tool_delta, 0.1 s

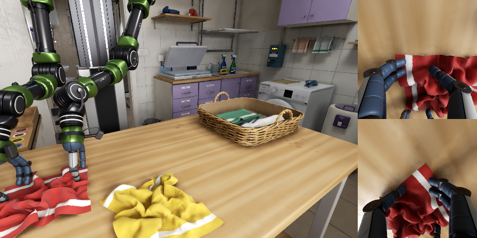R -458 365 407, 6 100 0, 1 0 100, 45, tips 0 -31 145, 12 31 147, -12 31 146. L -318 364 485, -6 100 -2, 36 0 -93, 46, tips 0 32 146, 12 -31 147, -12 -31 147. Base. Camera 1263, 0 36 93, 100 0 0

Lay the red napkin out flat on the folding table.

R500500503500500500501t500500500i500500500m500501500 L500500503t500500500i500500500m500500500 B500500500
